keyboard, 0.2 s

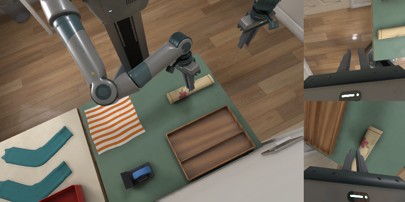R 98 822 406, 20 95 -25, -61 32 73, 13. L 352 744 578, 0 100 0, -91 0 -41, 26. Base. Camera 1702, -10 92 38, 99 11 0

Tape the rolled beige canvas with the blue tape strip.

R> d7 f2 w11 e2 x1
